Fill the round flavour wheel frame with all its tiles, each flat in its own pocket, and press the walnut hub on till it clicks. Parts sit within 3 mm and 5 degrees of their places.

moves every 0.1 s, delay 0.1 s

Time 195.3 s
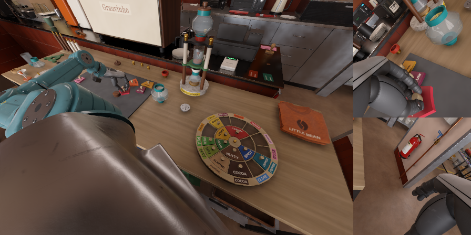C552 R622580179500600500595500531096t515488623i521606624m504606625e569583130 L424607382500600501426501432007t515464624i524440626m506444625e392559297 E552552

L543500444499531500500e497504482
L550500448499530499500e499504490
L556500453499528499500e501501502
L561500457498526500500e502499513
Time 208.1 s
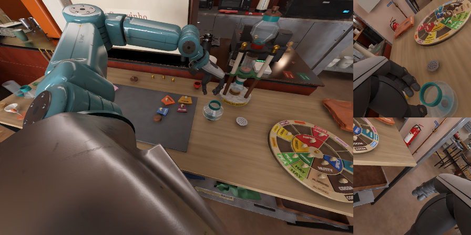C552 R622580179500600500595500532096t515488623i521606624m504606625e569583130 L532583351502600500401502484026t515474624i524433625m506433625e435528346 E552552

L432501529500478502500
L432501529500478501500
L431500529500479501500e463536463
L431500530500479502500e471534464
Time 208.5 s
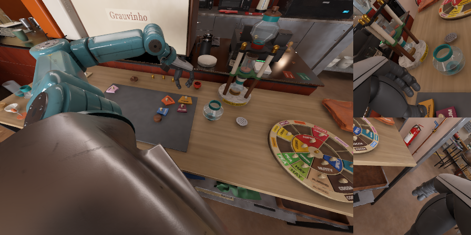C552 R622580179500600500595500532096t515488623i521606624m504606625e569583130 L504583362502600500411502454026t515474624i524433625m506433625e412544332 E552552

L432501530500479502500e477528466
L431501529500479502500e481521468
L430501529500479501500e485517471
L430500529500478501500e489511477
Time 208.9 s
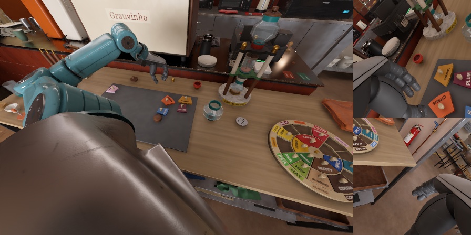C552 R622581179500600500595500532096t515488623i521606624m504606625e569583130 L475584374501600500429501429026t515474624i524433625m506433625e401557317 E552552

L430500529499478502500e492506483
L431500529500479502500e494503487
L431502529500479501500e496502491
L431510529500479501500e497500494
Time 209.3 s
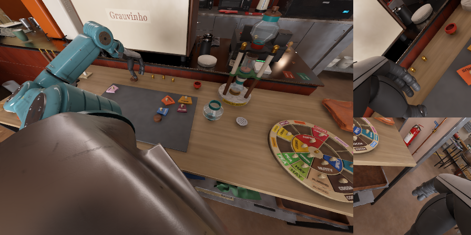C552 R622580179500600500595500532096t515488623i521606624m504606625e569583130 L446584386501600500455500411026t515474624i524433625m506433625e397561309 E552552

L431519529500479501500e499501497
L431528529500479501500e501502500
L433536529500479501500e503502504
L439540526501481502500e505503508
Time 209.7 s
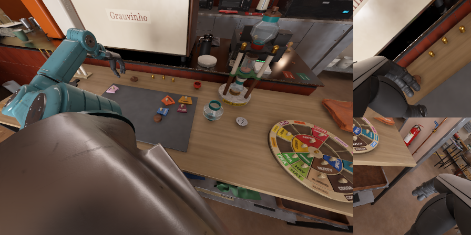C552 R622581179500600500595500532096t515488623i521606624m504606625e569583130 L417592398502600499484499401026t515474624i524433625m506433625e397562307 E552552

L447542522501484502500e508505511
L461540516501488501500
L475535511500492501500
L488526506
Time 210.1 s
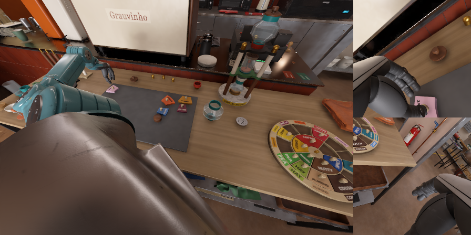C552 R622580179500600500595500532096t515488623i521606624m504606625e569583130 L396609407502600500508500400026t515474624i524433625m506433625e400564311 E552552

L495517503
L499508501501500501500
hold
L500500500
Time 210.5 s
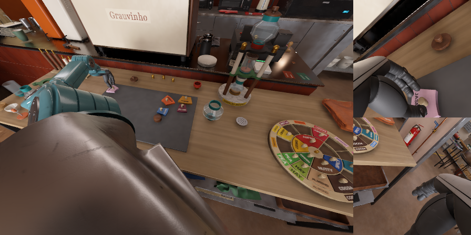C552 R622580179500600500595500532096t515488623i521606624m504606625e569583130 L392617409501600500511500401026t515474624i524433625m506433625e402565313 E552552

hold
L499501500t500497500i500503500m500503500
L499505500t500491500i500505500m500508500
L499510501t500492500i500505500m500510500
L500512501t500496500i500506500m500505500
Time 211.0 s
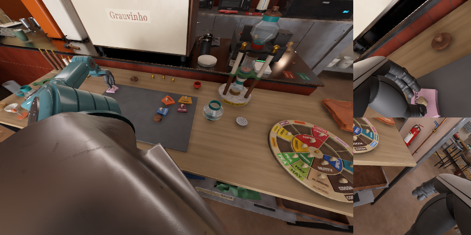C552 R622580179500600500595500532096t515488623i521606624m504606625e569583130 L392618409500600500511500401020t515470624i524436626m506436625e402565313 E552552

L500512501t500496500i500506500m500504500
L500507500t500498499i500501499m500501499
Lt500494498i499502499m500503499
Lt500493498
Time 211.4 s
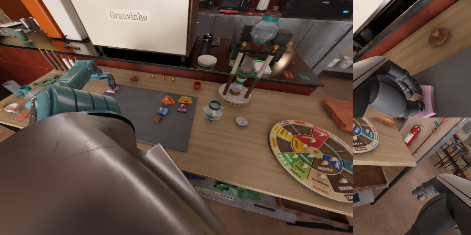C552 R622580179500600500595500532096t515488623i521606624m504606625e569583130 L392622409500600500511500401009t515466625i524441626m506442625e403566314 E552552

L500500500t500496499
hold
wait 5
L501496500
L501490500
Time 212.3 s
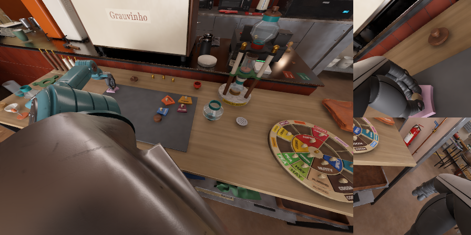C552 R622580179500600500595500532096t515488623i521606624m504606625e569583130 L392623409500600500511500401008t515465624i524440625m506443625e403566314 E552552

L500483500
L500478500
L500476500
L500477500
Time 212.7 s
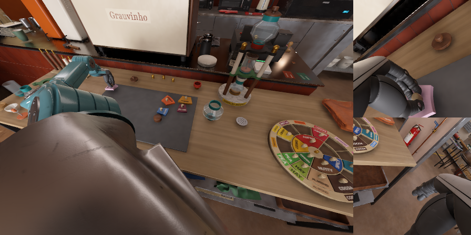C552 R622580179500600500595500532096t515488623i521606624m504606625e569583130 L392616409500600500511500401008t515465624i524440625m506443625e401564313 E552552

L500482500
L500488500
L500494500
hold
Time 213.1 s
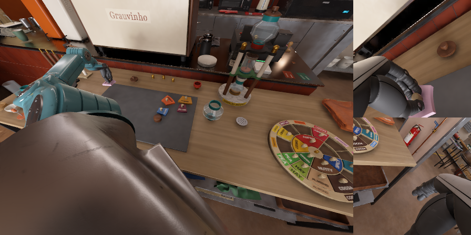C552 R622580179500600500595500532096t515488623i521606624m504606625e569583130 L392608409500600500511500401008t515465624i524440625m506443625e400561313 E552552

hold
hold
B502497501
B507490503
B514479506
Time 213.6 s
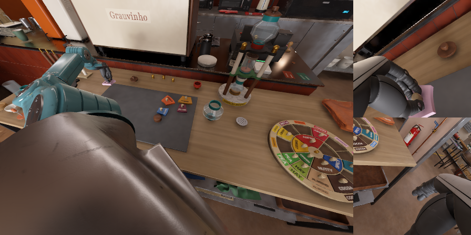C552 R622580179500600500595500531096t515488623i521606624m504606625e569583130 L392608409500600500511500401008t515465624i524440625m506443625e400561313 E552552

B521469510
B527460512
B531454514
B533451515
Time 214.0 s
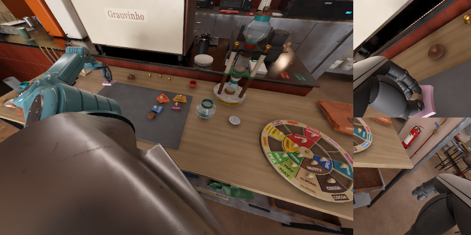C552 R622580179500600500595500531096t515488623i521606624m504606625e569583130 L392608409500600500511500401008t515465624i524440625m506443625e400561313 E552552

B534450516
B534451515
B532454514
B527460512
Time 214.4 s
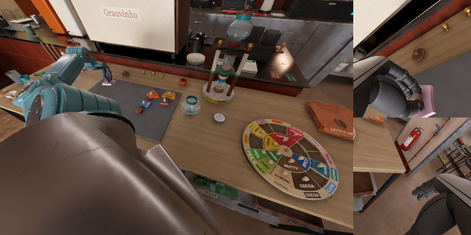C552 R622580179500600500595500531096t515488623i521606624m504606625e569583130 L392608409500600500511500401008t515465624i524440625m506443625e400561313 E552552

B521468510
B515478507
B509488504
B504494502
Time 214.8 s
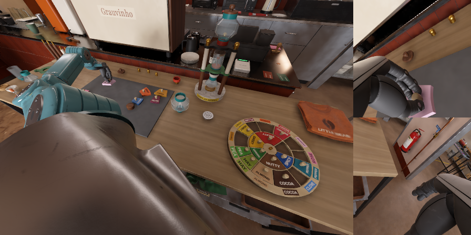C552 R622581179500600500595500532096t515488623i521606624m504606625e569583130 L392608409500600500511500401008t515465624i524440625m506443625e399561313 E552552

B504491503
B510481506
B517468509
B522458512
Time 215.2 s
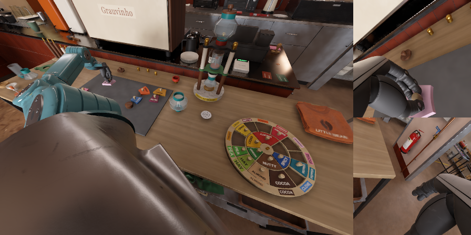C552 R622580179500600500595500531096t515488623i521606624m504606625e570583130 L393609409501600500511500401008t515465624i524440625m506443625e401561313 E552552

B526452514
B529448515
B530446516
L501499500 B529447516
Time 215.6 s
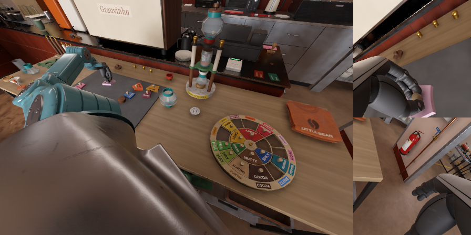C552 R622580179500600500595500531096t515488623i521606624m504606625e569583130 L392608409500600500511500401008t515465624i524440625m506443625e400561313 E552552

B526451514
B523457512
B519464511
B514474508
